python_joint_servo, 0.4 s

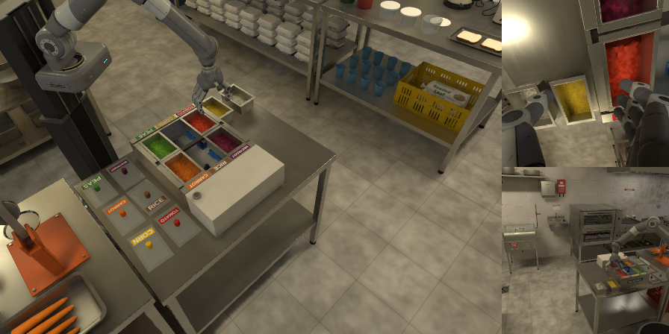R joints -7 48 2 90 -13 51 134, 648 92 961, -4 2 -100, -76 -65 2, 116, tips 0 -70 176, 30 69 178, 0 69 178, -30 68 178. Torso joints 891. Base. Camera 1140 -1083 1929, -18 63 -75, 97 22 -5
arm.servo_j([-0.124, 0.838, 0.027, 1.579, -0.226, 0.883, 2.342])
arm.gripper.move(0.116)
arm.move_thumb(0.000, -0.070, 0.176)
arm.move_index(0.030, 0.069, 0.178)
arm.move_middle(0.000, 0.069, 0.178)
arm.move_ring(-0.030, 0.068, 0.178)
torso.move(0.891)
base.move(0.000, 0.000, 0.000)

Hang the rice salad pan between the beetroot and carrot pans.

arm.servo_j([-0.255, 1.014, 0.082, 1.290, -0.307, 1.033, 2.277])
arm.move_thumb(0.000, -0.071, 0.176)
arm.move_index(0.030, 0.068, 0.178)
arm.move_ring(-0.030, 0.069, 0.178)
